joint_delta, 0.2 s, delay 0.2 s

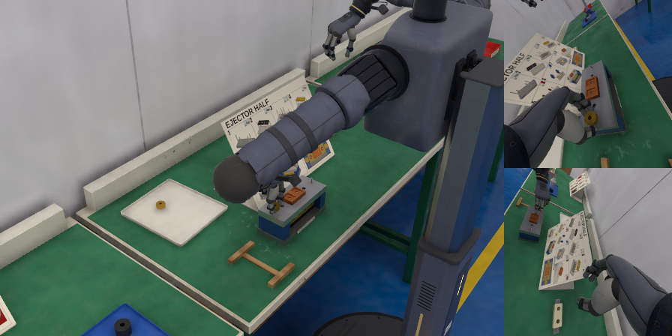R joints 45 79 -45 103 108 -64 -45, 470 -352 349, 0 1 -100, 49 87 1, 39, tips 15 20 124, 24 74 126, 6 74 125, -10 40 66, -22 39 60. L joints 38 67 -87 117 65 -25 -23, 323 184 114, -1 -3 -100, -33 95 -3, 22, tips 15 -29 124, 24 -67 125, 6 -65 125, -10 -43 56, -22 -42 51. Torso joints 881. Base. Camera -440 1203 1115, 53 -64 -57, -77 -64 0

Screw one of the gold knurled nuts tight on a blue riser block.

R499501500500501501499499t500500500i500500500r500500500l500500500 L495495499494494504501486t501485496i499507498m500505498r500500500l500500500 B500500500
